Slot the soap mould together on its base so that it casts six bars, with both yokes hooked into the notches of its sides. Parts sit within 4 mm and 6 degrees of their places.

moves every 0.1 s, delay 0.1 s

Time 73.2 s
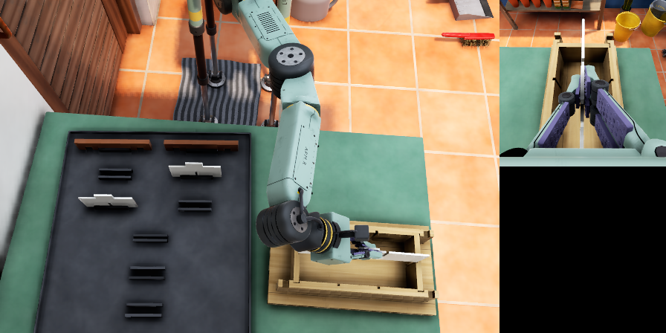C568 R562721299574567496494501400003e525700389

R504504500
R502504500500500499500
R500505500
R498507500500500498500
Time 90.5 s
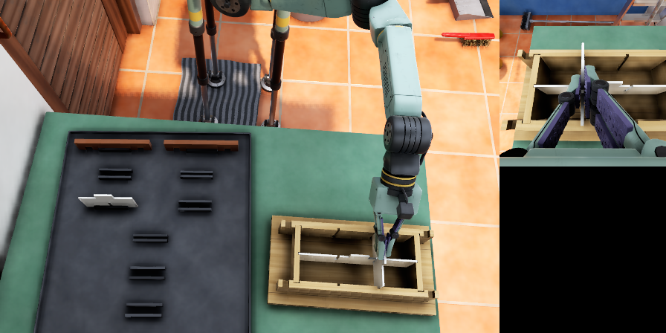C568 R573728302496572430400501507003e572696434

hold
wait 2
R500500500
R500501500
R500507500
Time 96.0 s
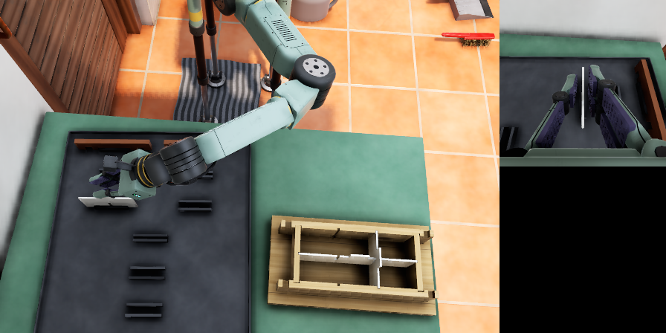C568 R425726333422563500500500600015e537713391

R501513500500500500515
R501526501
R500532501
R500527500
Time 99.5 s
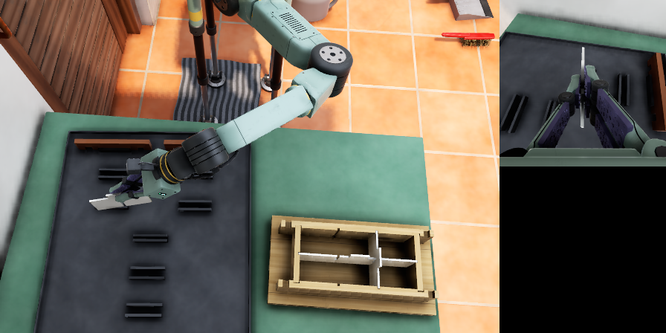C568 R441726329425564481476500597003e552707403

R555487486500483500500
R555488487500483500500
R555490487500483499500
R555491487500483499500
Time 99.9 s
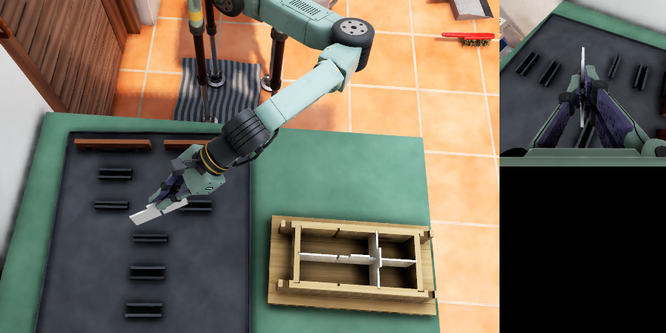C568 R464721323433564463452500588003e563702415

R555491486501483499500
R557492486501483499500
R555492487500483499500
R556493487500482499500
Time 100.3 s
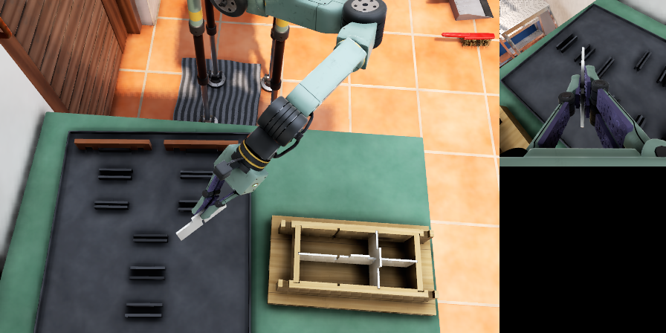C568 R487718318444565449433500574003e568698425

R555493487500483499500
R558494486501483499500e504486519
R558494486501483499500
R557494487500482500500
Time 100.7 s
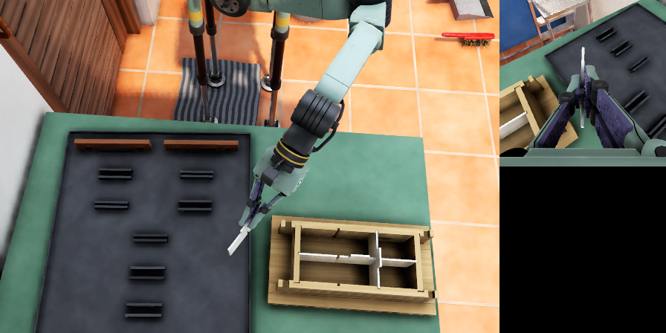C568 R511715312459566437417500556003e570693433

R557495487500481499500e504499508
R555496487500482499500e503501504
R555497487501481500500e500497503
R552498488500481500500e500500500
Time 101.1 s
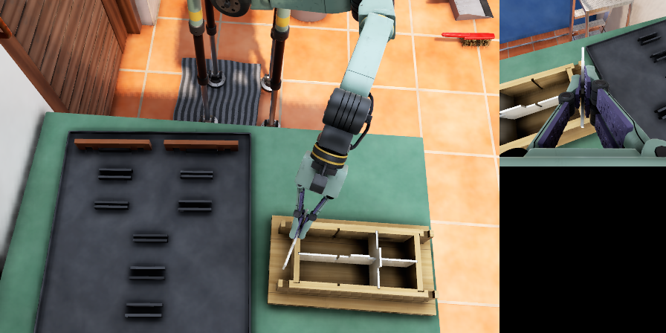C568 R531713307474567430407501536003e571692435

R543499490500483499500e500502498
R531501492500486499500
R520503495501489499500
R510504498500493500500
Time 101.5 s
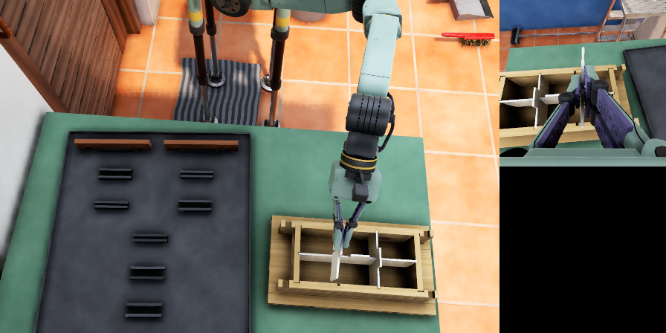C568 R549713303491567426401501512003e571692435

R502504500
hold
R500501500
hold
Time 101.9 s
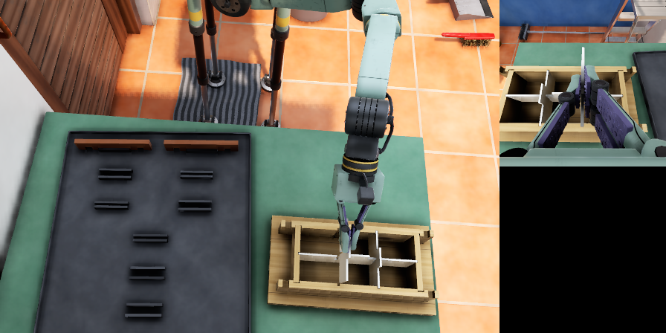C568 R552714302496567426400501506003e571691435

hold
R499500500
Re496491501
Re493483503
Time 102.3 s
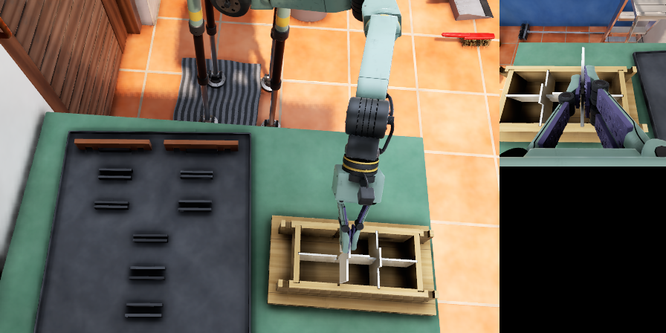C568 R552714302496567426400501506003e571691435

Re493482504
hold
hold
hold
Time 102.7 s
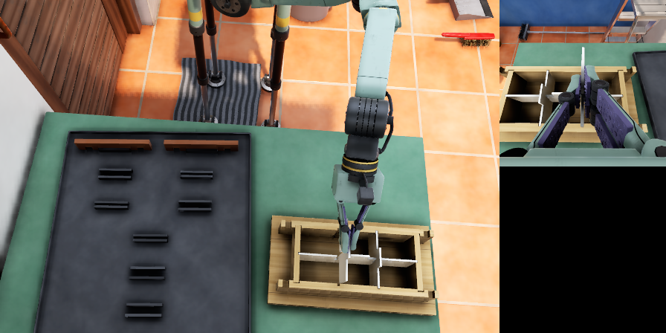C568 R552714302496567426400501506003e569685436

hold
R500504500
R500508499e503508498
R500510499e505512497
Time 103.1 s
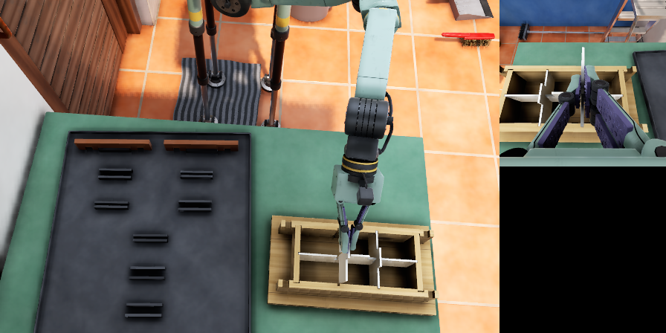C568 R552715302496567426400501506003e569685436

R500509499e505512497
R499505499e504510498
R499504498e503511496
R500505499e503510497
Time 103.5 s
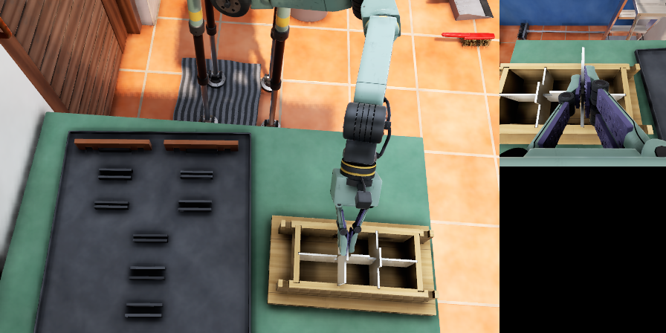C568 R552718302496567426400501506003e571690435

R501506500498500500500e505511501
R500507502496500500500e507510506
R500508503496500500500
R500506503
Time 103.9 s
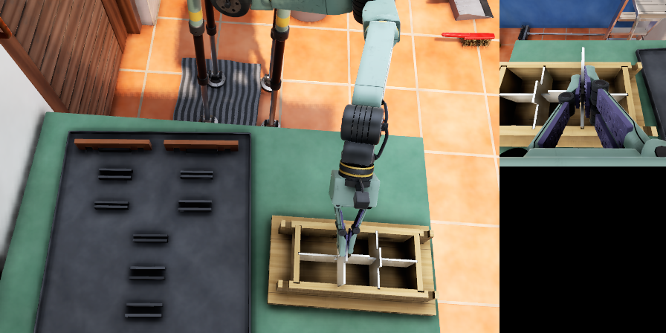C568 R552721302496564424400501506003e573695437

hold
hold
hold
R500506501499500500500
R500511502
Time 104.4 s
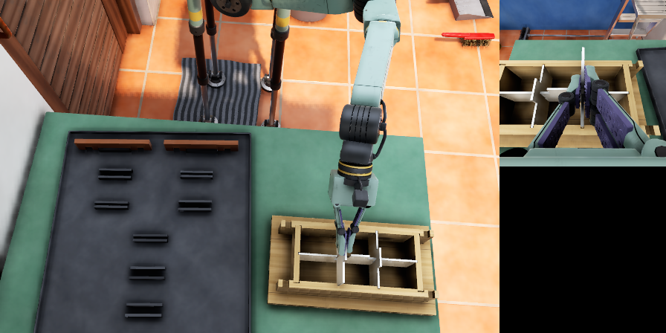C568 R552722303496564423400501506003e574695437

R500512501499500500500
R499510500
R499509500
R500508500
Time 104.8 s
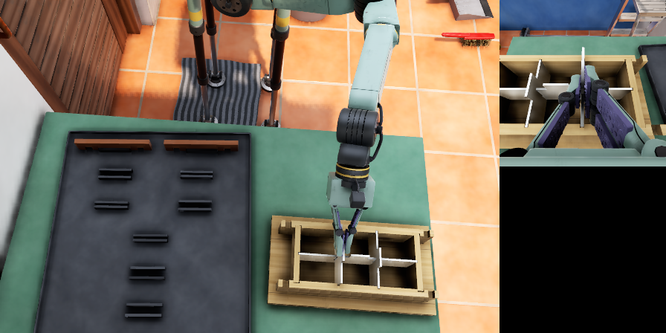C568 R552727303496563423400501506003e575698438

R500506500
hold
hold
hold
R500506500
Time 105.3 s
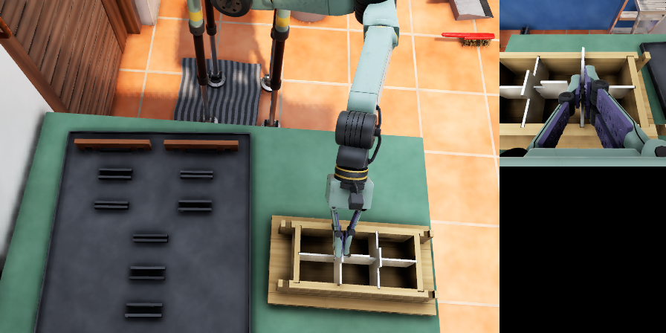C568 R552729303496563423400501506003e575698438

R500512500
R500513500
R500511500
R501507500
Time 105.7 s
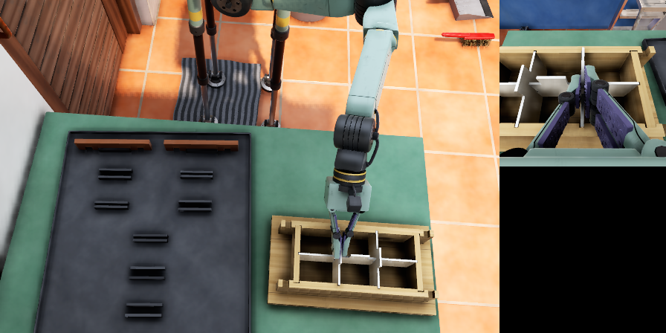C568 R552733303496563422400501506003e575700438

R501506500
hold
hold
hold
